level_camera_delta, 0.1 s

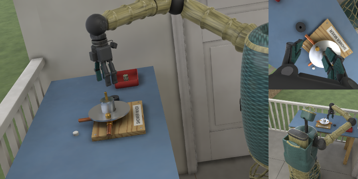R -197 546 1419, 0 100 0, 52 0 -86, 72. Base. Camera 702, -6 39 92, 99 15 0

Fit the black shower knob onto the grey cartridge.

R500527546500454500500 B500500500
